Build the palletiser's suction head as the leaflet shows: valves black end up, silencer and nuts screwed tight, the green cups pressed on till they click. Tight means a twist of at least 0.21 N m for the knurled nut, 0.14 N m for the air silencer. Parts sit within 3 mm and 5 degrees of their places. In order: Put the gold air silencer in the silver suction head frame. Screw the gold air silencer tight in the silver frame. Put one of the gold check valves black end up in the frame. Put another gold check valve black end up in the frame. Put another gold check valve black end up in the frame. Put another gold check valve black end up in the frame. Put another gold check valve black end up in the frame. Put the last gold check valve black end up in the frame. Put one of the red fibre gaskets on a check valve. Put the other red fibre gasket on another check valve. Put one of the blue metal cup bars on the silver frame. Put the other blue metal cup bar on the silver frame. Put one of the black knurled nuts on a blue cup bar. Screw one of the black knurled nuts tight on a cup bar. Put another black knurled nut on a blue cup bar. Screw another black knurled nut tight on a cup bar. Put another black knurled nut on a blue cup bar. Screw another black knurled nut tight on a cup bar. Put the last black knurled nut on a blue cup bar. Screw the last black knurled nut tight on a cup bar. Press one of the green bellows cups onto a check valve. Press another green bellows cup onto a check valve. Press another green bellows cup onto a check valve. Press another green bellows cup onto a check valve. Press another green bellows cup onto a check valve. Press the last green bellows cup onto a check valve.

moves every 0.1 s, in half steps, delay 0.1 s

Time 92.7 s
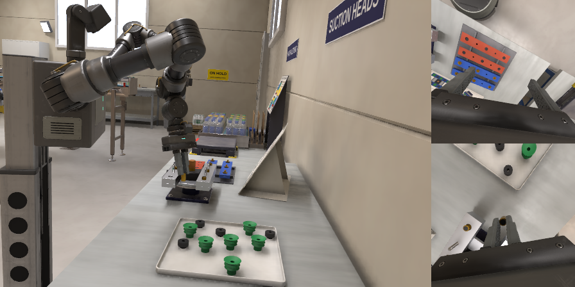C510 R474579554521595478427500431014e475474525 L458533707500600500483500599110e396454714

R442496588501502502500
R461506558501502502500
R478512533
hold
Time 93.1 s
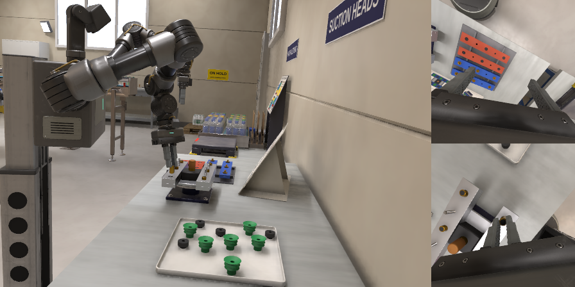C510 R465579567520595478426500432014e472474541 L458533707500600500483500599110e396454715

hold
R500500500
hold
hold
